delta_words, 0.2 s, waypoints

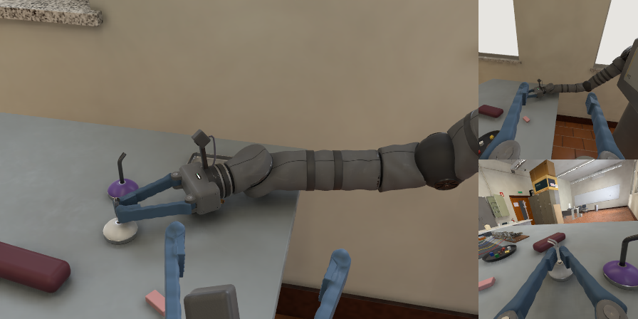R -194 584 722, -91 5 -41, -41 0 91, 6. L 16 320 334, 14 7 99, 99 8 -14, 124. Camera 634, 0 55 83, 100 -1 0

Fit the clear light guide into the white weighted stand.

R down 1 tipaway 1 open 25
